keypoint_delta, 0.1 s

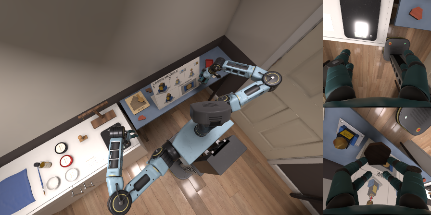R 308 1040 644, -27 96 9, -32 0 -95, 41, tips 19 -28 131, 19 29 131, -19 20 130, -19 -20 130. L -226 992 160, 0 100 0, 77 0 64, 112, tips 19 66 131, 19 -66 131, -19 -66 131, -19 66 131. Base. Camera 1206, 0 93 36, 100 0 0

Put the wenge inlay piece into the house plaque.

R500500501496501485506500513t500506499i500491498m500500500r500500500 L501500501 B498519500
